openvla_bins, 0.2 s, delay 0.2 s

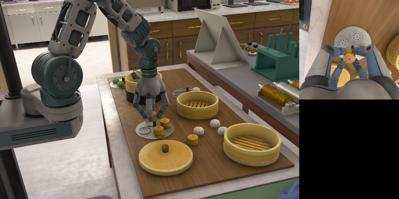R 8 57 1097, 6 91 42, 99 -1 -13, 31, tips 0 -24 157, 25 0 157, 0 26 157, -25 0 158. Base. Camera 1306, -5 -91 -42

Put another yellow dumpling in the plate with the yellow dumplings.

125 143 134 128 128 128 26 128 128 128 128 128 128 128 128 128 128 128 128 128 128 128
